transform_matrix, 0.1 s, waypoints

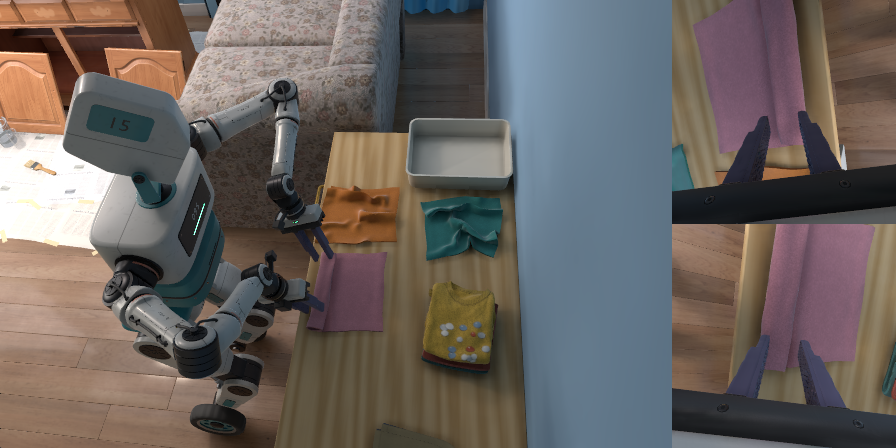R 421 -87 63, 37 22 -90, 93 0 38, 38. L 421 87 63, 36 -23 -90, -93 0 -37, 38. Base. Camera 756 -845 1493, -17 58 -79, 98 14 -11
right matrix: -0.080 0.926 0.369 0.421 0.976 -0.002 0.217 -0.087 0.202 0.377 -0.904 0.063; gripper: 0.038
left matrix: -0.085 -0.928 0.363 0.421 -0.973 -0.001 -0.229 0.087 0.213 -0.373 -0.903 0.063; gripper: 0.038
base: 0.000 0.000 0.000

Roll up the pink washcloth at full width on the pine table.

right matrix: -0.078 0.928 0.365 0.421 0.977 -0.002 0.214 -0.087 0.199 0.373 -0.906 0.063; gripper: 0.043
left matrix: -0.085 -0.928 0.362 0.421 -0.973 0.000 -0.229 0.087 0.213 -0.371 -0.904 0.063; gripper: 0.043
